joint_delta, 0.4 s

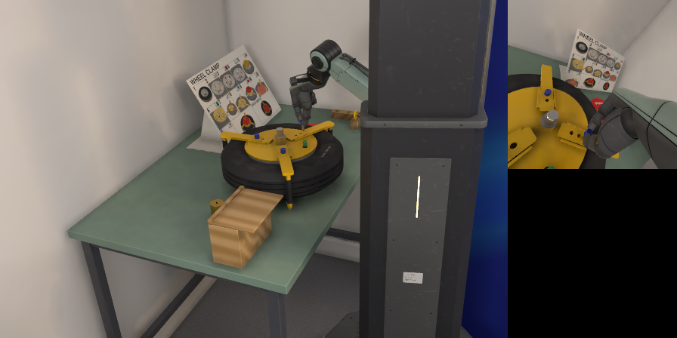R joints -62 -13 131 -17 -85 25, 298 319 929, 0 0 -100, 84 54 0, 1, tips 20 43 148, 21 72 151, 9 54 76, -13 52 67. Torso joints 723. Base. Camera -1329 93 1647, 86 21 -47, 19 -98 -8

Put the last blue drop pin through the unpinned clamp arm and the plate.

R484488493481536521499t502507498i501494498m500500501r500499501 B500500500
